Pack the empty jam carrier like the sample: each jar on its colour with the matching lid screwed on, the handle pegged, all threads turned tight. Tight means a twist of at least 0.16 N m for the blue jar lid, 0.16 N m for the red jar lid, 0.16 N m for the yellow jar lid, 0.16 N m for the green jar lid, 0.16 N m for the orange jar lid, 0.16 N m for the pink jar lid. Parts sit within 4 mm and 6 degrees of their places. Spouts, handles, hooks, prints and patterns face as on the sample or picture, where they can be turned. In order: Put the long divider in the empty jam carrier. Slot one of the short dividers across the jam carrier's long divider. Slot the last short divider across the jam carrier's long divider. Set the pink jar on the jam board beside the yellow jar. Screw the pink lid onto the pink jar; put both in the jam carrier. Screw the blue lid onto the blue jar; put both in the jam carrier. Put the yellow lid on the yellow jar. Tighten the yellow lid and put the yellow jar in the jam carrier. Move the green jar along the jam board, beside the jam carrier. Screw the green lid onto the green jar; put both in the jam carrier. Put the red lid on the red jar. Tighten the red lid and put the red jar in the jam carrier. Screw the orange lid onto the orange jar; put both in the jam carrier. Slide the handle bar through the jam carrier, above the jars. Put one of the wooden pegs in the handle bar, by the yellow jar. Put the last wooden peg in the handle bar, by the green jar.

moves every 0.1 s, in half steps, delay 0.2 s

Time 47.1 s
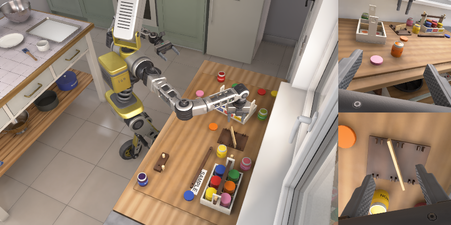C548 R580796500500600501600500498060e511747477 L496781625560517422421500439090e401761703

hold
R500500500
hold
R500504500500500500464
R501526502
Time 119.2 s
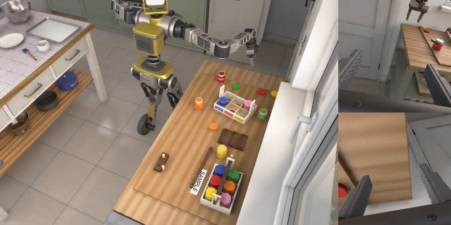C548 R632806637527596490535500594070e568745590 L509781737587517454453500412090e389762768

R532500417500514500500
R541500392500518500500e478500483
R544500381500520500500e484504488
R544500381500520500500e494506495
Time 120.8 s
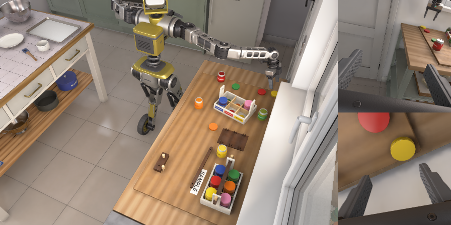C548 R653806580522596482564500577070e569746591 L509781737587517454453500412090e389762768

R499500498
hold
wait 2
R508520506500500500494
R514540512
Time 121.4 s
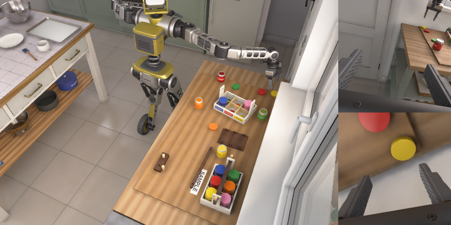C548 R653806580522596482564500577070e569746591 L509781737587517454453500412090e389762767

R519554513
R517560509
R516556504
R515548500
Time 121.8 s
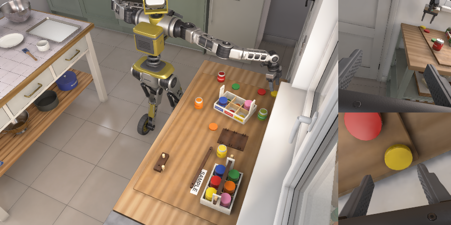C548 R656815582522596482564500577064e572748594 L509781737587517454453500412090e389762767

R511538497
R509528495
R505518496
R503512497
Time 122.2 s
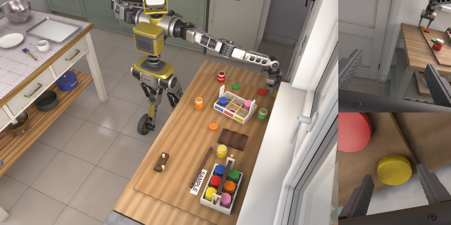C548 R659825582522596482564500577064e577751599 L509781737587517454453500412090e389762768

hold
hold
hold
R500500500498500501460
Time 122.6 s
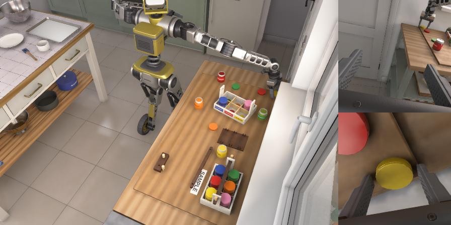C548 R659827581522596482564500577064e579752602 L509781737587517454453500412090e389762768

R500500500500500500460
R500500500500500500460
R500500500500500500490
R500500500500500500490
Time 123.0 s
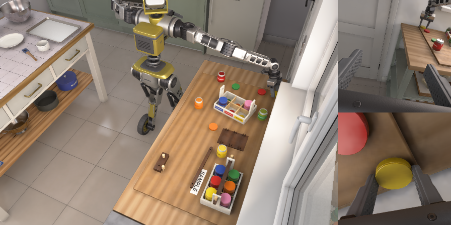C548 R659827581522596482564500577050e579752602 L509781737587517454453500412090e389762768

R500500500500500500490
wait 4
R498484501500502500500e493502490
R494464502500506500500e484494480
R479438508501516502500e471484467
R465414515501528502500
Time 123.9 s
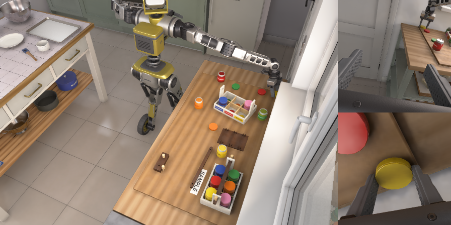C548 R659826581522596481564500577050e578752601 L509781737587517454453500412090e389762768

R460398514500536500500
R462392513500538500500
R472390511500538500500e486478489
R479394506500538500500e498484501
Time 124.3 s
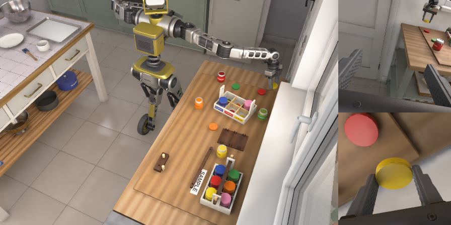C548 R653808584518596478577500563050e571747593 L509781737587517454453500412090e389762768

R479414508501530502500
R476438511499520502500
R476468511498510501500
R478492511500504500500
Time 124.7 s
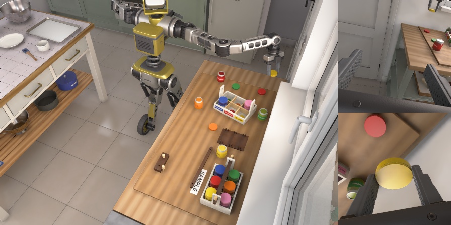C548 R647786586512596474591500541050e570742592 L509781737587517454453500412090e389762768

R487502506
hold
hold
hold
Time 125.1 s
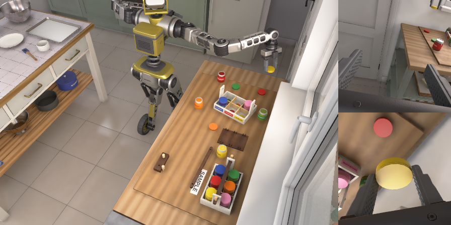C548 R643782588511596473593500537050e567741590 L509781737587517454453500412090e389762768

B500500505
B500500517
B500500528
R499500504 B500500529
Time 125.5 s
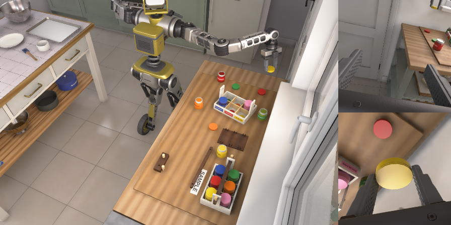C548 R644782590511596473593500538050e568741591 L508781737588517455454500411090e389762767

R501500502 B500500517
R499500498 B494500504
B482500499
B467500499
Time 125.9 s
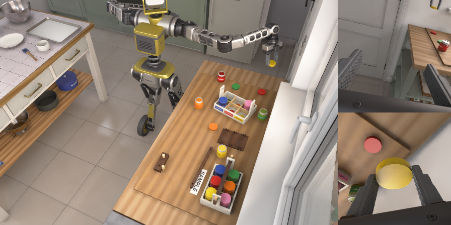C548 R649782602512596474590500544050e573741598 L503781740591517461460500408090e382762761

B454500500
B446500501
B442500501
B442500500
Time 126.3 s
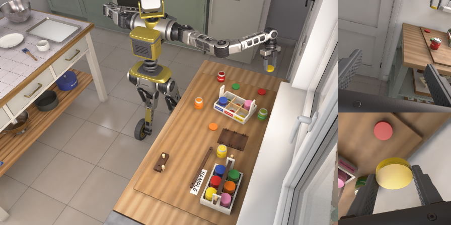C548 R642782587512596474590500544050e567741586 L496781726590517461460500408090e376762750

B447500500
B457500501
B470500501
B484500500
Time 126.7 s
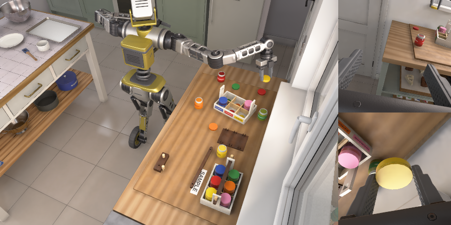C548 R631782565513596474590500544050e556741564 L486781703591517461460501408090e366762727

B496500497
B501500487
B501500474
R498500494 B500500460
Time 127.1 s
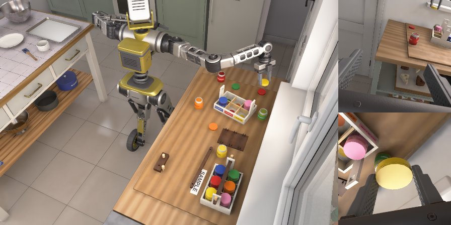C548 R628782559513596474590500544050e553741556 L483781697590517461460500408090e362762719

B500500449
R499500498 L502500499 B500500440
R500500500 B500500433
R499500498 B499500428
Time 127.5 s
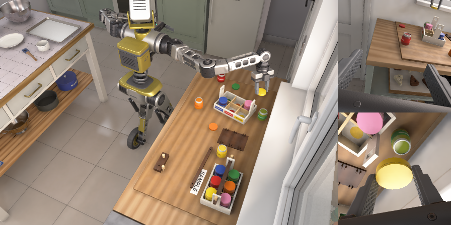C548 R618782535509596472595500531050e544741544 L493781692584517449448500415090e374762728

R499500498 B499500426
B500500427
R500500500 L500500500 B500500431
B500500438
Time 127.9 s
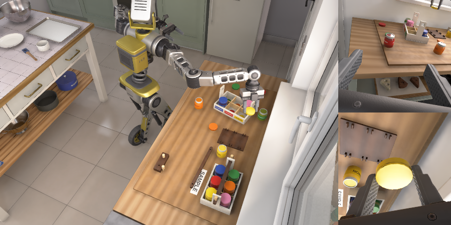C548 R594782499503596471600500509050e525741525 L508781680571517432431500428090e398762742

B500500447
R501500502 B500500458
B500500470
R502500501 B500500483
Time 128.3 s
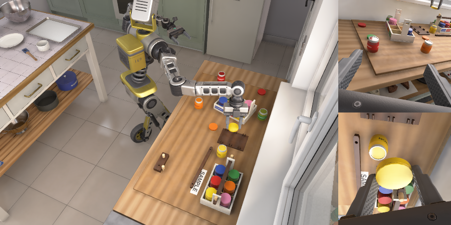C548 R570782474497596471600500491050e505741512 L517781668557517420419500442090e422762749

R505500503 L499500502
hold
hold
hold
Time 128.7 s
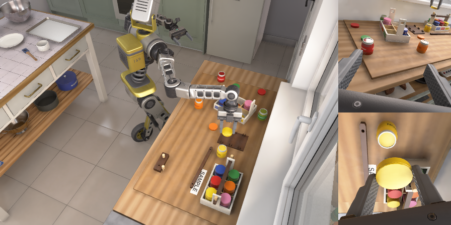C548 R564782469496596472599500487050e498741508 L519781665554517417416500445090e430762750

hold
R498520501
R496542499
R493560498
R491566498500502500500
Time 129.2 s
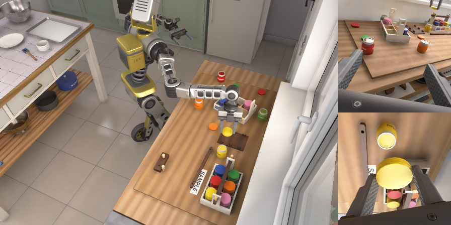C548 R564784470496596471599500487050e498741509 L519781665554517418416500445090e429762750

R494550500
R496530499
R498514501
hold
